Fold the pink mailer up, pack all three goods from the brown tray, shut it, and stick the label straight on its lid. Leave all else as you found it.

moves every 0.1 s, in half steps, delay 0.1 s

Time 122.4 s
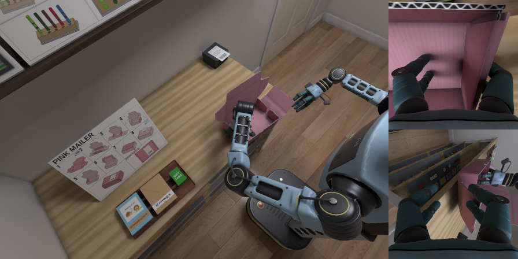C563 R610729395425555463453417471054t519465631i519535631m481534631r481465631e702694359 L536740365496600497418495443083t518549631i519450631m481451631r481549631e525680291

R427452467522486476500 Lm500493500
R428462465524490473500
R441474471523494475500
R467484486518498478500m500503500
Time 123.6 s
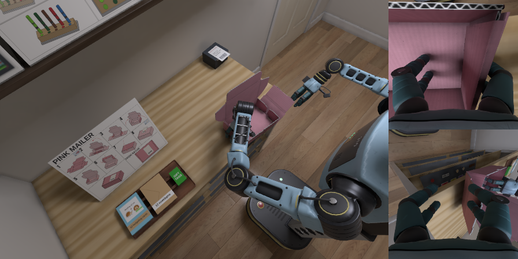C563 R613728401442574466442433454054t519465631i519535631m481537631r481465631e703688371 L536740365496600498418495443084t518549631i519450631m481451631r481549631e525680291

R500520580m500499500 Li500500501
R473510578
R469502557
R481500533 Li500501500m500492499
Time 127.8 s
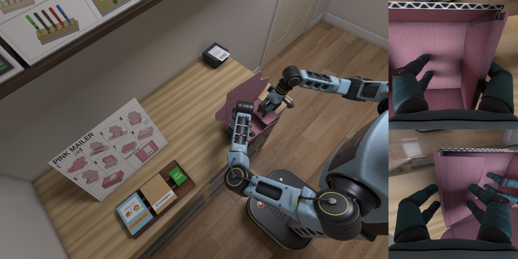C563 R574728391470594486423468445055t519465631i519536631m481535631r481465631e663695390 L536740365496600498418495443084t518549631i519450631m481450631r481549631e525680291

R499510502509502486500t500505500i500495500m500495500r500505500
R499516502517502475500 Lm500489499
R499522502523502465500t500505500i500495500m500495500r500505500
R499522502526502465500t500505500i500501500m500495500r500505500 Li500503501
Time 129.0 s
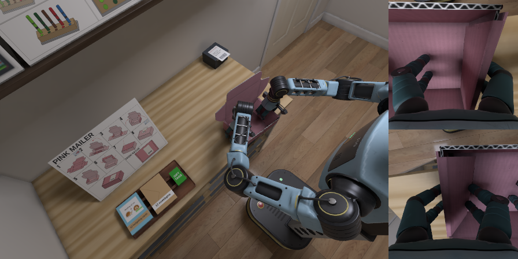C563 R575735392497600505418500443040t519479631i519535631m481532631r481478631e651694391 L535740365496600498418496443083t518549631i519450631m481450631r481549631e525680291

R509508508t500506500r500505500
R508504506t500506500r500505500
R506504505t500506500r500505500
Rt500501500m500499500r500505500
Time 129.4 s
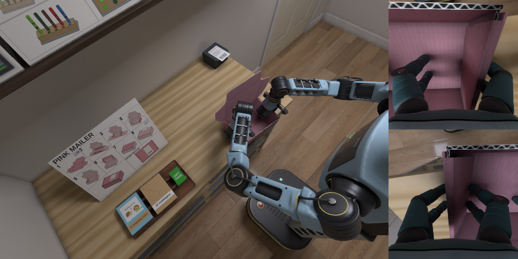C563 R576736393497600505418500443033t519486631i519535631m481533631r481484631e653694391 L535740365496600498418496443083t518549631i519450631m481450631r481549631e525680291

R503504505m500499500r500505500
R502506504r500505500 Li500503501m500491499
Rt500506498i500493499m500493499r500506497
Rt500512495i500483497m500483497r500514493
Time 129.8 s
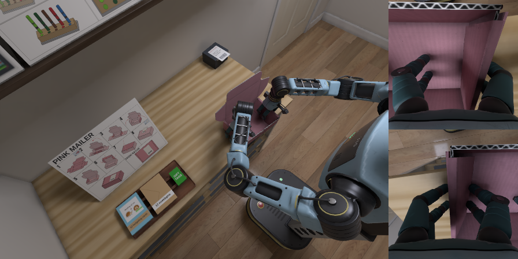C563 R577736393497600505418500443033t519487631i519535631m481533631r481489631e654694391 L535740365496600498418496443083t518549631i519450631m481450631r481549631e525680291

Rt500517492i500473493m500473493r500522487
Rt500515492i500476493m500475492r500523487
Ri500481494m500479493
Ri500483495m500481494r500521488
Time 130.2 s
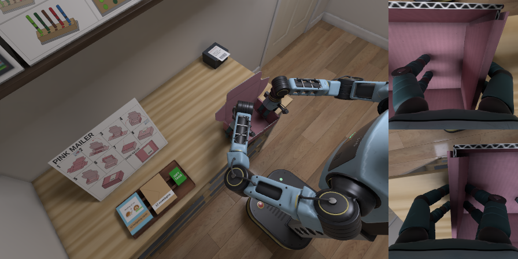C563 R577737393497600505418501443018t519492629i519526630m481526630r481492629e654694391 L536740365496600497418495443083t518549631i519451631m481450631r481549631e525680291

Rt500512494i500487496m500485495
Ri500491497m500488496
Rt500512495i500492498m500489496r500519490 Li500501501
Lm500489499
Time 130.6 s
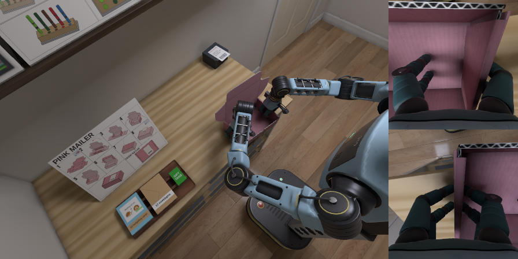C563 R578737394498600505418501443005t519496628i519517628m481517628r481496628e654694391 L536740365496600497418495443082t518549631i519452631m481451631r481549631e525680291

Li500500501
Rr500519489
Rt500509496i500495498m500492497r500514492 Li500499501
Rt500507497i500498500m500495499r500512494 Lm500488499
R491500495t500506497i500499500m500496499r500510495
R491504495501500498500t500506498i500501501m500498500r500509496 Li500499501
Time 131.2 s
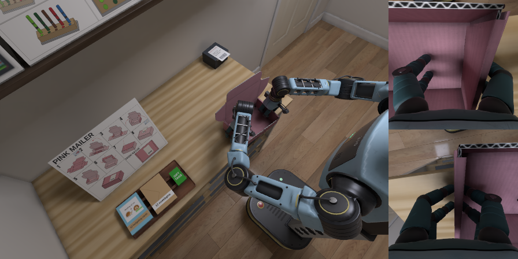C563 R578737394498600505418501443005t519496629i519518629m481518628r481496629e654694391 L536740365496600497418495443082t518549631i519452631m481450631r481549631e525680292

R491508495503500497500t500505498i500502500m500499500r500508496 Li500498501m500489498
R489510494503500497500r500507497 Lm500490498
R491514492503500497500t500504498i500502500m500499500 Lm500499500
R491516492503500497500i500499500m500501501r500506498 Li500496501m500507501
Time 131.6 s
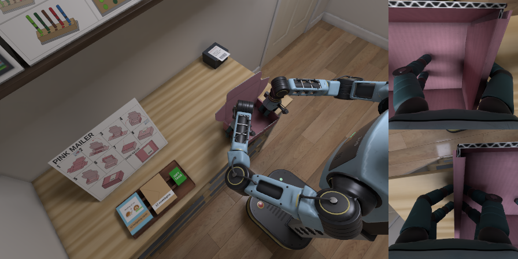C563 R578737394500600506417503444007t519496629i519519629m481518629r481496629e653694391 L536740365497600496418495443080t518549631i519453631m481441630r481549631e526680292

R489516494503500497500i500499500m500498500r500506497 Li500495500m500509501
R489512494t500504499m500498499
Li500494500m500505500
Rm500499499 Lm500505501
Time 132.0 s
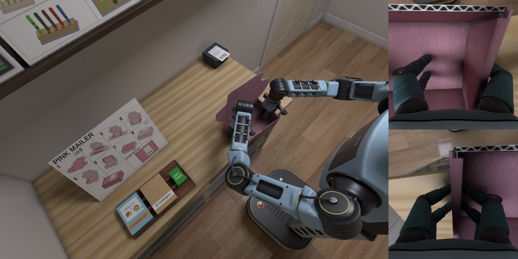C563 R578739394501600508417506444007t519495629i519519629m481518629r481496629e652694391 L536740365497600496418495443080t518549631i519453631m481446631r481549631e526680292

Li500493501m500506501
Ri500501500 Li500492501m500506501
Rt500506497i500498499m500498499r500509496 L498514496t500495500i500503501m500510501r500494500
R497502497500500500500t500511495i500491497m500490497r500516492 L498482496t500489500i500504500m500514501r500488500
R501498498t500512494i500489496m500489496r500517491 L498444496t500489500i500509500
R504496498501502498500t500512495i500487496m500486496r500517492 L498402496t500501500i500504500m500511500r500502500
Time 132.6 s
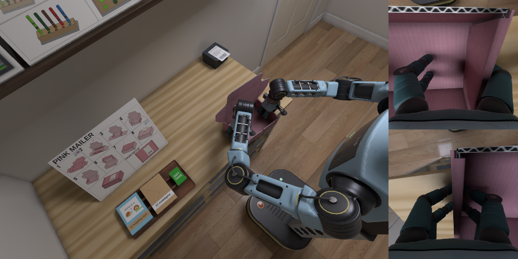C563 R577739394502600508418506444005t519497629i519518629m481518629r481498628e652694390 L536739365496600495418494443071t518543631i519456631m481455631r481543631e526680292

R503496497i500487495m500485495r500516492 L499376492t500504500i500504500m500504500
R489498494500500500500 L485388465t500497500i500503500m500503500r500496500
R470498489500496500500i500485495m500483494 L462412436t500488499i500513499m500511499r500483499e451456450
R444500486500494500500 L438446408t500482498i500521497m500520497r500473497e441456417
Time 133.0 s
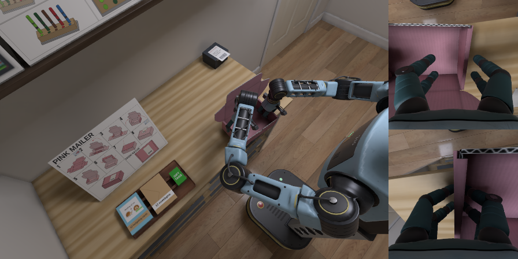C563 R577739394502600508417506444004t519499629i519519629m481519629r481499629e652694390 L534721362494600495418492443065t518541631i519461631m481462631r481542631e522675292

R423500481500492500500 L423470394t500499500i500501500m500501500r500499500e445460399
R405500477500492500500 L417486389t500504500i500494500m500493500r500506500
R393498473500490500500 L414490390t500507501m500489501
R387500471502490501500 L414492390
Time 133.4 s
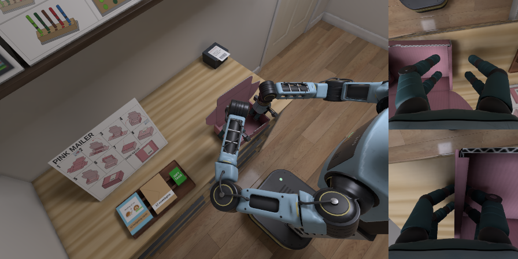C563 R564739391502600508420506441004t519499629i519519629m481519629r481499629e641693388 L522715346493600495418492443053t518536631i519467631m481467631r481534631e513669276

R386500472502490501500 L414492390
R392500474502490501500 L416490391
R405500477500490503500 L421492395
R437500483 L445492425
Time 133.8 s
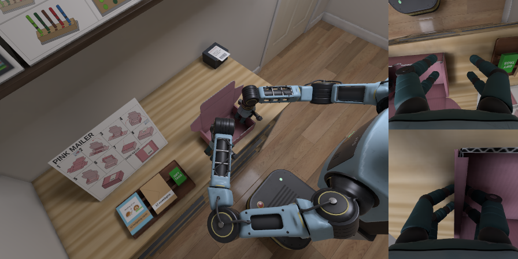C563 R545739387502600508423507436004t519499629i519519629m481519629r481499629e623688383 L507714328494600495418492443057t518537631i519464631m481463631r481536631e510665257

L471496459
hold
hold
R503500503t500509495i500484494
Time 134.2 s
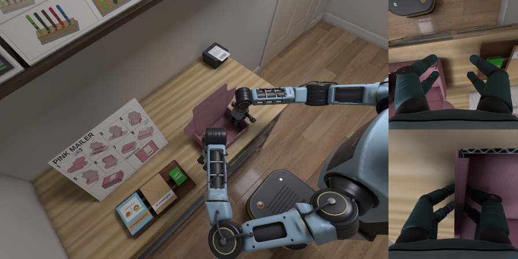C563 R539739385501600508425506435004t519499629i519519629m481519629r481499629e615684379 L502714321494600495418492443058t518537631i519464631m481463631r481536631e510662248

hold
Rt500505497i500492497m500491497r500508496 L491498485502486501500t500511500i500487500m500488500r500512500
Rt500501500i500501500m500501500r500501500 L473496463502460501500t500523500i500476500m500476500r500524500
Rt500498500i500502500m500502500r500498500 L455494441504434501500t500525500i500472500m500472500r500528500
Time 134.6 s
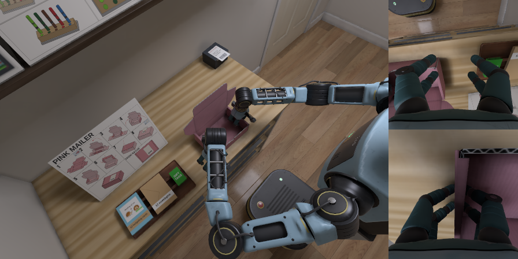C563 R539739385501600508425506435004t519499629i519519629m481519629r481499629e615684379 L502714320494600494419492442061t518539631i519462631m481462631r481538631e510661247

Rt500496500i500504500m500504500r500496500 L444494429504420501500t500518500
R501478498t500482501i500511501m500511501r500482501 L441494424504416501500t500509499
R500440500t500477501i500515501m500515501r500477501 L441492424504416501500
R502404501t500482501i500511501m500511501r500481501 L442492422503416500500
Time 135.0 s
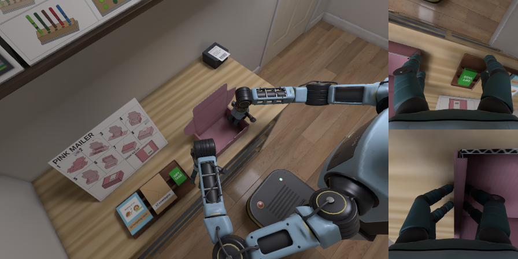C563 R539738385501600508425506435015t519493629i519524630m481524630r481493629e615684379 L493713310496600495448493415112t518565632i519435631m481435631r481565631e512658238

R503384500i500503501m500503501r500490501 L442492422504416501500
R525392507i500496501m500496501 L442492422504416501500
R562410519497498503500i500492500m500492500 L441492424504416501500
R602432533495498506500i500493500m500493500r500499500e588504579 L442492422504416501500
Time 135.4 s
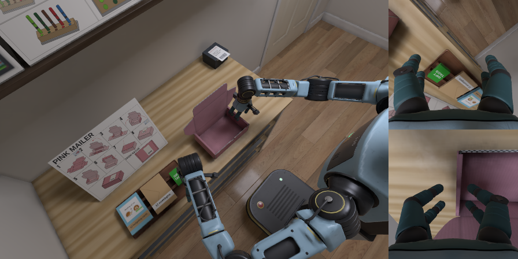C563 R539722385500600508425505435041t519475630i519533631m481532631r481476631e615680382 L483712297498600496495496400112t518566631i519434631m481433631r481566631e515653230

R627444543492496509500i500495500e620488602 L444492423504418501500
R640450546491496508500e641460612 L445492425504418501500
R643452546491494508500e650438604 L444492423504418501500
R645454543489496507500e657432583 L452494435503430500500
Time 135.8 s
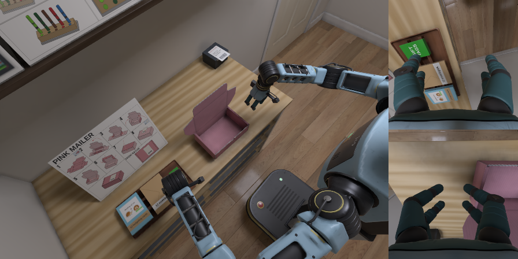C563 R557711391494600506426499433035t519475630i519526631m481526631r481475631e632680397 L473711285500600498542498409112t518566631i519434631m481433631r481566631e518649224

R644454542488496508500e658442556 L471496459502456501500
R643452543488496508500
R643452546488494508500 L500498497
R643452546489494507500
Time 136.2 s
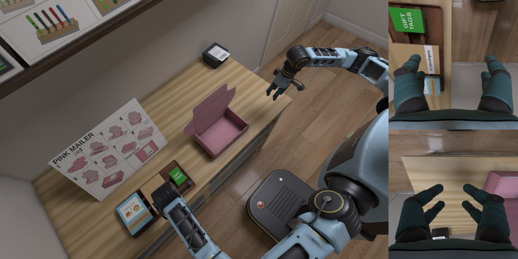C563 R579703398488599501428492431034t519475630i519526631m481526631r481475631e659670408 L466710276501600500568500427112t518566631i519434631m481433631r481566631e519647222

R644454544491496508500
R618460536492496507500
R575474522
L501498498
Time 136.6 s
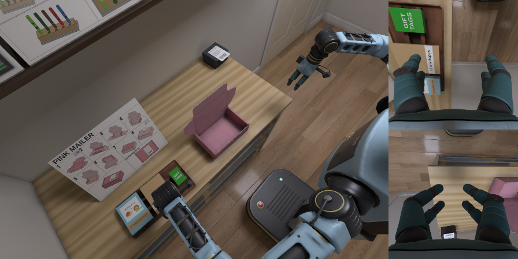C563 R604695406482598495431484430034t519475630i519525631m481526631r481475631e687658406 L466710277500600500568500427112t518566631i519434631m481433631r481566631e519647222

hold
hold
hold
hold
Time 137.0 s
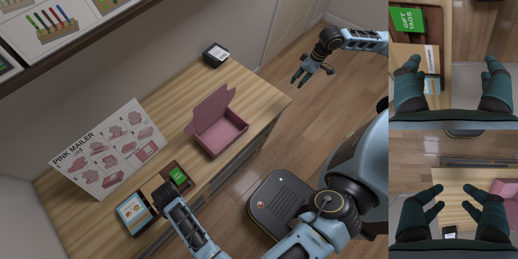C563 R606694407482598494431483430034t519475630i519525631m481526631r481475631e691655405 L466710277500600500568500427112t518566631i519434631m481433631r481566631e519647222

hold
R506500499 L504498498
R506500499 L504498498
R506498499
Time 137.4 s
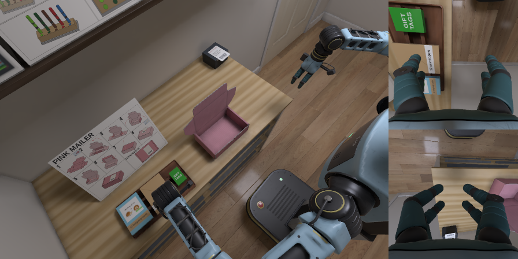C563 R606694407482598494431483430034t519475630i519525631m481526631r481475631e691655404 L466710276500600500568500427112t518566631i519434631m481433631r481566631e519647222

R506498499
hold
hold
hold
Lt500501500
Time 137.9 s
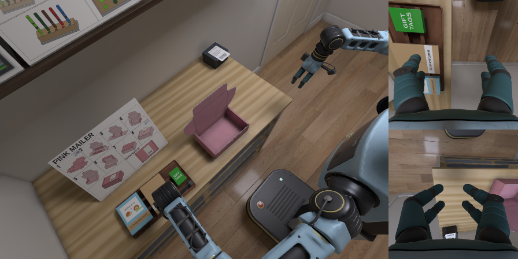C563 R607694407482598494431483430034t519475630i519525631m481526631r481475631e692654404 L466710276500600500568500427112t518566631i519434631m481433631r481566631e519647221

Lt500507497i500494497m500494497r500506497
Lt500516491i500484491m500484491r500516491
Lt500523485i500476485m500476485r500524485
Lt500522485i500477484m500477484r500523484
hold
